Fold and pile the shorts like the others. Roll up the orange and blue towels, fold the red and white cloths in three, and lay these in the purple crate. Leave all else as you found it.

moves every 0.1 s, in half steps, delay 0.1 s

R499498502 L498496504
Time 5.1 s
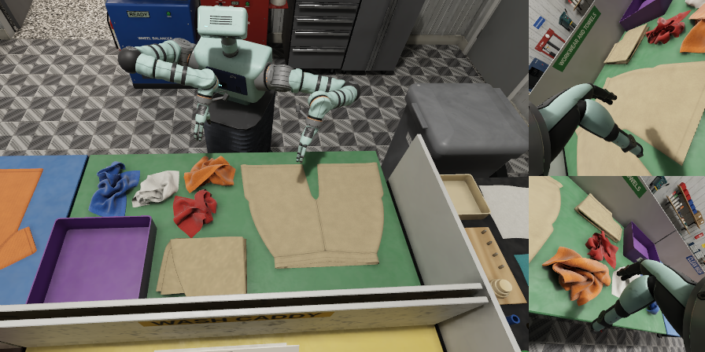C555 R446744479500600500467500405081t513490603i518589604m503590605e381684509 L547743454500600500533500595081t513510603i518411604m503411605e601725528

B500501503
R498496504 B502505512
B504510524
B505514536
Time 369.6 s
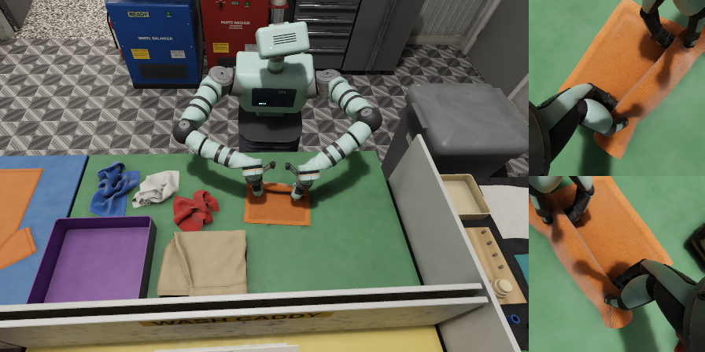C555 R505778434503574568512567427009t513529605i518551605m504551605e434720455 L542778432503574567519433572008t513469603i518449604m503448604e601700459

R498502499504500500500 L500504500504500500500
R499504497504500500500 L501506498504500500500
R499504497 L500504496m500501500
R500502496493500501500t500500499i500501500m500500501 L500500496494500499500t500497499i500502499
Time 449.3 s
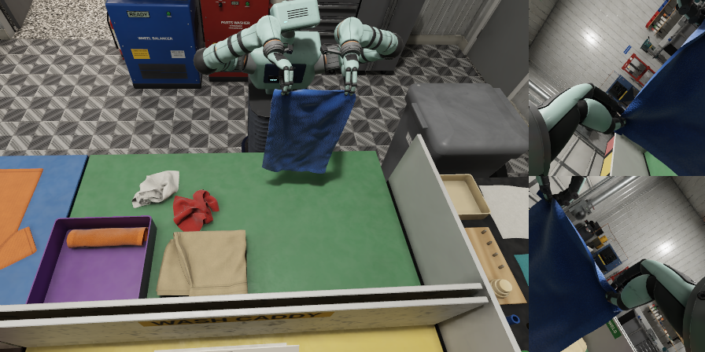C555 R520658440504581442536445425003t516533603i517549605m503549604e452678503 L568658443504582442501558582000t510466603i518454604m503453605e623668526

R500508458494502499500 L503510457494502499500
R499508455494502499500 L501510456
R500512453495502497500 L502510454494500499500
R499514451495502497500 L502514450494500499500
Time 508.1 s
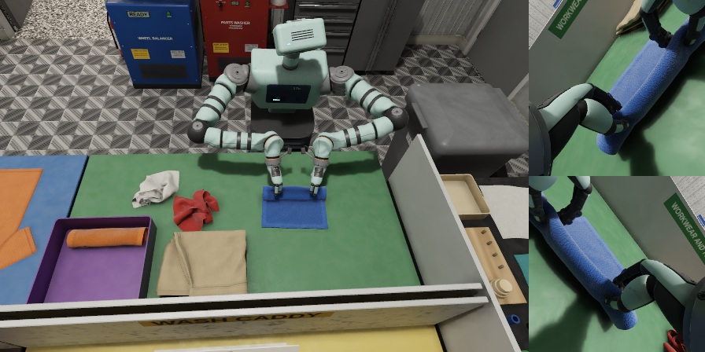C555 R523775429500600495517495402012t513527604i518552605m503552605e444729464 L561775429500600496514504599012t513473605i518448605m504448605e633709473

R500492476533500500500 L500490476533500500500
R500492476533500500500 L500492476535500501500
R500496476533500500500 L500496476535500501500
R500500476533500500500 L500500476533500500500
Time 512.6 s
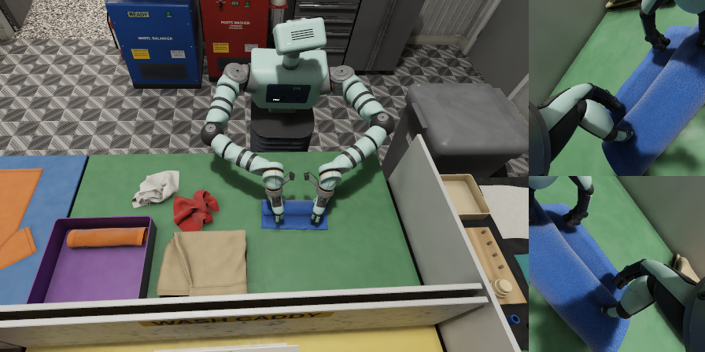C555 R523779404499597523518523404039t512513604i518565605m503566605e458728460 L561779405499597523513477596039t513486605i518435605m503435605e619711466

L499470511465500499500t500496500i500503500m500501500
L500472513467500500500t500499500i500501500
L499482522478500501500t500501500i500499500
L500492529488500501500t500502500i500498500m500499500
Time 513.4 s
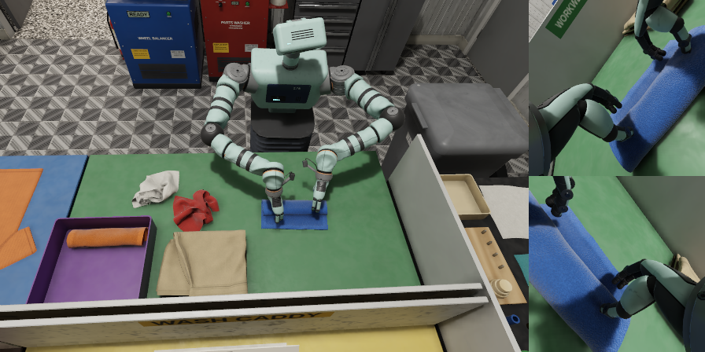C555 R523779404499597523518523404039t512513604i518565605m503566605e458728460 L561773412500600493513507599038t513486605i518435605m503435605e628707471

L500506524496500500500t500504500i500497500m500497500
L499516517496500500500t500502500m500498500
L500520513496500500500t500505500i500495500m500495500e497512496
L499518511494500499500t500502500i500498500m500498500
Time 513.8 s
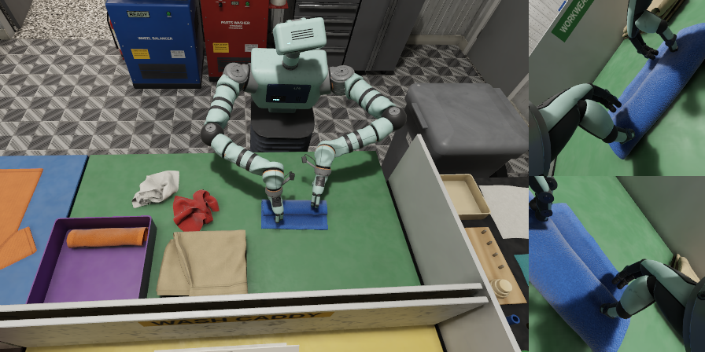C555 R523779404499597523518523404039t512513604i518565605m503566605e458728460 L561774417500599488513512598044t513489605i518432605m503432605e630709471

L500516509485500499500t500504500i500497500m500497500
R499494502498500499500t501502500 L498514508476500500500m500498500
R499484506487500500500t500501500i500499500m500498500 L498512508474500499500i500498500m500498500
R500476509473500501500t500502500i500498500m500497500 L499512506474500499500t500502500i500497500m500497500
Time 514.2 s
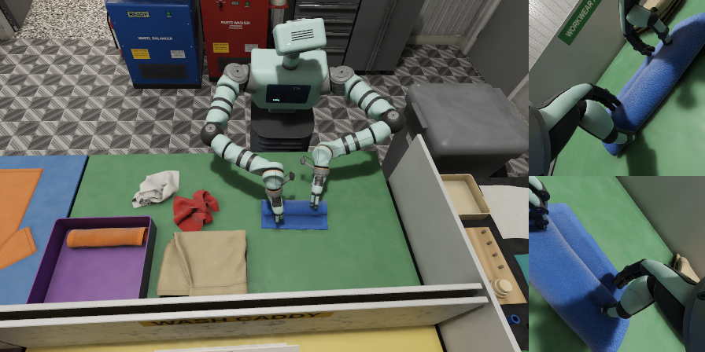C555 R523779404500597523518523404039t512514604i518565605m503566605e457728460 L561778418501597477514523596052t513493605i518429606m503429605e631713471

R498472510467500500500t500504500m500499500 L499514506473500501500t500502500
R499472513467500500500t501506500i500497500m500499500 L499512506476500500500
R501480522477500498500t500504500 L500506504485500499500
R500492529487500499500t500498500i500501500m500501500
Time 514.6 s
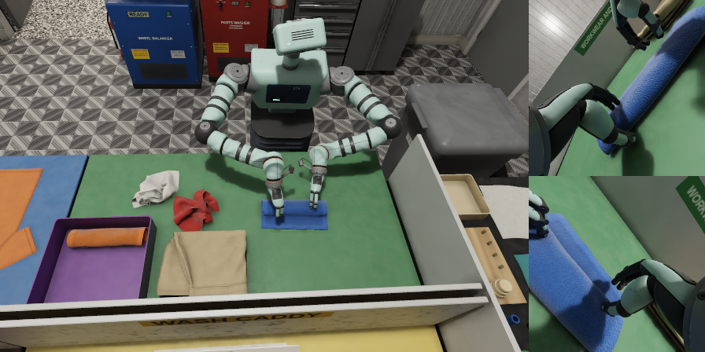C555 R523774405499600500518501402033t513518604i518563605m503564605e452727461 L561781419501591459514540590056t512495605i518426606m503426605e631721472

R499496530493500501500t500495500i500503500
R499496530494500499500
R500496533496500500500t500496500i500503500m500502500 Lt501502500
R499498530496500500500t500497500
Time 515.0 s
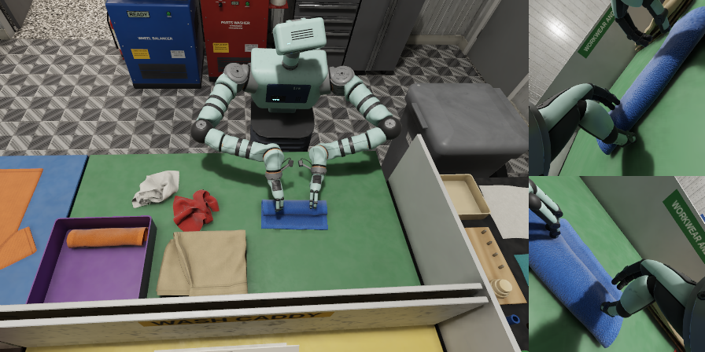C555 R523773412500600492518492402037t513515604i518564605m503564605e448727463 L561781419501590457514542590056t512494605i518426606m503426605e631722472

R500506524496500500500t500495500i500504500m500504500
R499514515496500500500t500498500i500502500m500502500 Lt501503500
R501518512494500499500t500495500i500505500m500505500
R501518512493500501500t500498500i500502500m500502500
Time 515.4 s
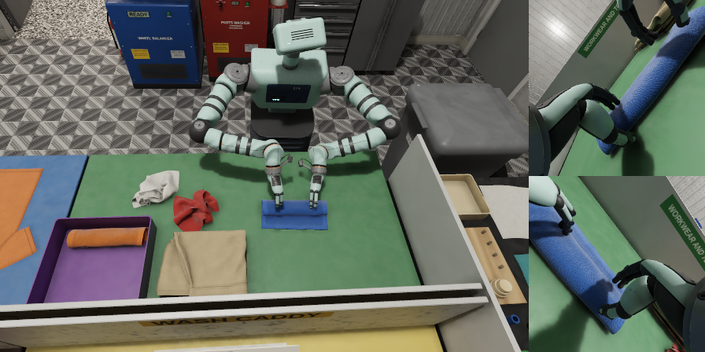C555 R523774416500599489518489402044t513511605i518568605m503568605e446729463 L561781419501590457514542590056t512494605i518426606m503426605e631722472

R498518508486500502500t500496500i500504500m500504500e498516504
R499514506476500500500i500502500m500502500e495520506 Lt501503500
R499514506474500499500t500497500i500502500m500503500
R499514506474500499500i500502500
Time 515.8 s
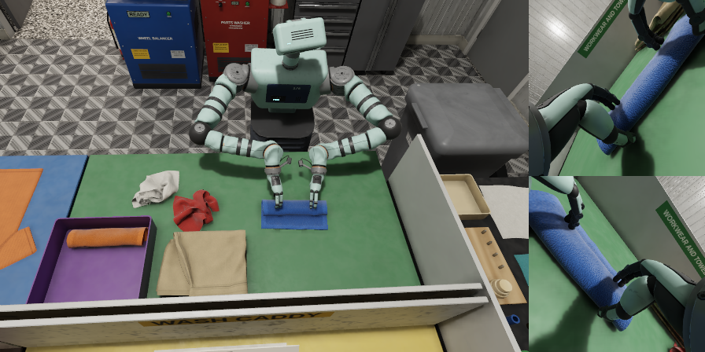C555 R523779418500597477518477404051t513507605i518572605m503572605e445733464 L561781419501590457514542590056t512495605i518426606m503426605e631722472

R500514504474500499500t500498500m500502500 Lt501504500
R500512504476500500500t500501500i500499500m500499500 Lt501500500i500502500m500503500
R501506503480500500500t500506500i499496500m500498500 L501504498496500500500t501497500m500501500
R501502498485500499500t500502500i500498500 L499504497489500499500t501492500i500504500m500502500
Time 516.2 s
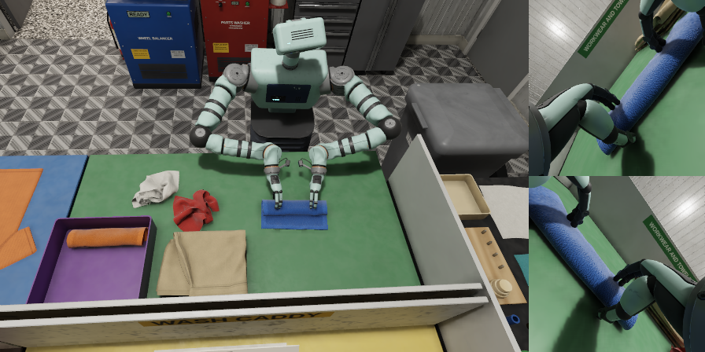C555 R523781418501592461517461409055t512506605i518573605m503573605e445740467 L561781419501590457514542590056t512495605i518426606m503426605e631722472

R501502494487500500500t500502500i500499500 L500504496487500500500t501489500i499506500m500503500
R498502495487500500500t501505500i500496500m500497500 L501502494487500500500t500493500m500504500e495514497
R498504495487500500500t501509499i500493499m500496499e504508502 L501502494485500499500t500492499i500507499m500506499
R498502495485500499500t501510499i500492499m500495499 L500500496483500499500t500492498i500507499m500507499
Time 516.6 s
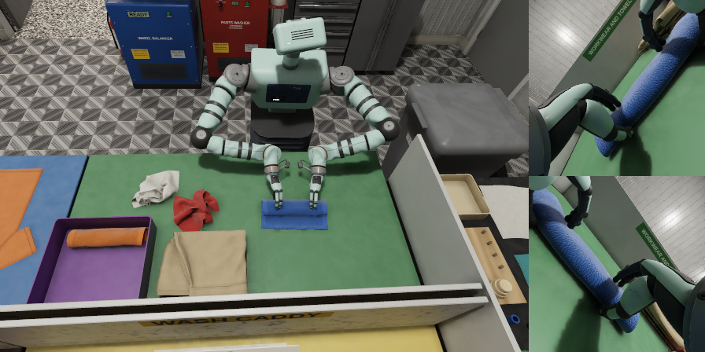C555 R523782417501586449517450415046t512512604i518570605m503571605e445743467 L561782418501586450514550586041t513485604i517432606m503430605e631725472

R500500496482500500500t501509499i500492500m500494500 L501498498483500499500t500492499i500507500m500506500
R501500498480500500500t500507499i500494500m500494500 L501500498482500500500t500494499i500506499m500505500
R500498500478500499500t500506499i500494499m500495500 L499500497478500501500t500495499i500506499m500505500
R499498497480500500500t500506499i500494499m500495500e506510501 L499500497478500499500t500495499i500505499m500505499
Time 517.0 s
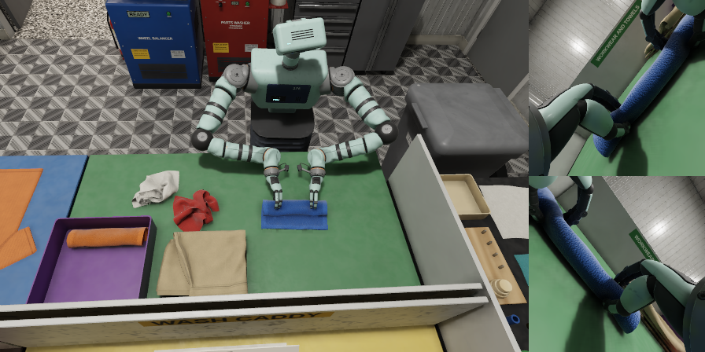C555 R523782415501579439517440422028t514522603i518561605m503564605e445746468 L561782416501579439514560579026t513476603i517439605m503437605e631729472

R499498497 L499496497i500504500m500504500
R500494496500500500500t500505500i500496500m500496500 L500492496502500501500t500495500i500504500m500503500
R500490496506500501500t500505499i500496499m500496499 L500490496508500502500i500504499m500503500
R499490497509500500500t500505499i500495499m500496499 L499490497509500500500t500494499i500505499m500504500
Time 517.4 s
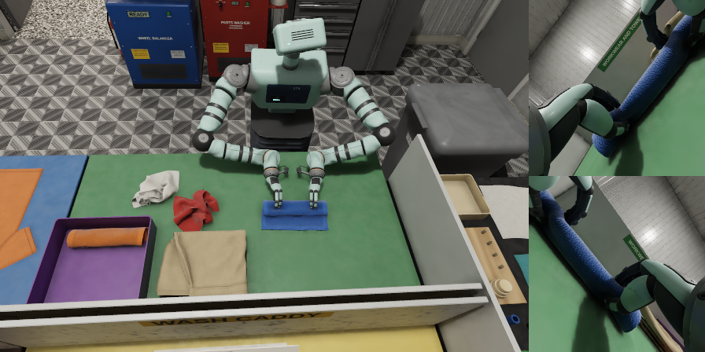C555 R523782414502574432517433428020t514526603i518557604m503560605e446747468 L561782415501574432514567573020t514474603i517442605m503441604e630732472

R498492499t500505499m500496500 Li500505499e495484496
Lt500494498m500503499
Rt500505499i499496500 Li500504499m500503499
Rt500506498i499495499m500497499
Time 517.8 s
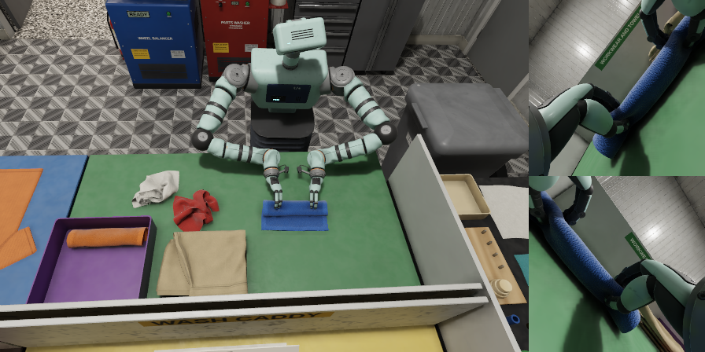C555 R523781414502577436517436425015t514528603i518554604m503556605e446745468 L560781414501577436514563576015t514472603i518445604m503443605e630729472

hold
Rt499506499i500495499
Rt499505499i500496499
hold
Rt499504499
Rt499502500i500498500m500498500
R500496500t499501500m500499500 L500498500
R500498500t499501500i500499500 L501498498
R500498500t499501500
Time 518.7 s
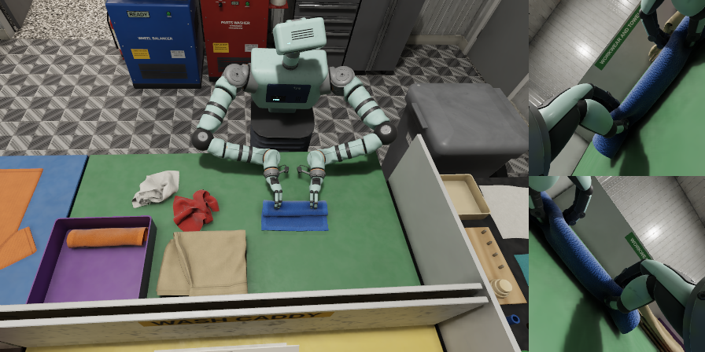C555 R523781413502577436517436425015t514526604i517554605m503555605e446745468 L561781414501577436514563576015t514472603i518445604m503444604e630729472

Rt499500500
Ri500499500
hold
R499488502504500502500t499501500 L499488502504500500500
R499472497511500501500 L500474500509500500500
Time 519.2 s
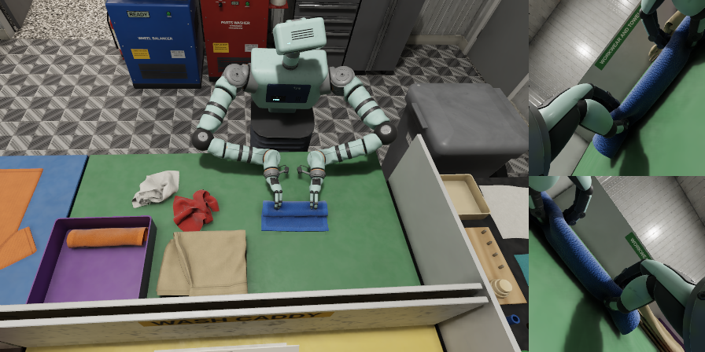C555 R523781413501577436517437424017t513525604i517555605m503555605e446745468 L561781414501577436514563576015t514472603i518445604m503444604e630729472

R500458496515500501500t499501500 L500460496513500500500
R501450494518500500500e498456486 L502450492518500500500m501503500
R499446493516500499500e498452486 L499444493517500501500i500504500e502442496
R498442490511500501500e498456490 L498442490513498501500t500494499e498446499
